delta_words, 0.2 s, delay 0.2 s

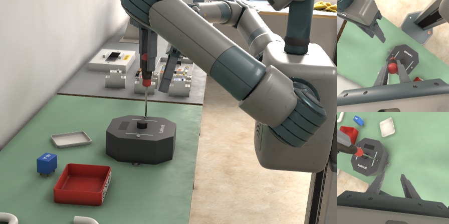R 9 532 1683, -25 91 -32, -10 31 95, 58. L -44 425 1568, 1 100 0, 60 -1 -80, 28. Base. Camera 1512, 2 34 94, 100 -5 0

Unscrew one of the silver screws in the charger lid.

R right 0 L left 3 down 3 near 1 ccw 63 tipleft 1 close 28 B500500500
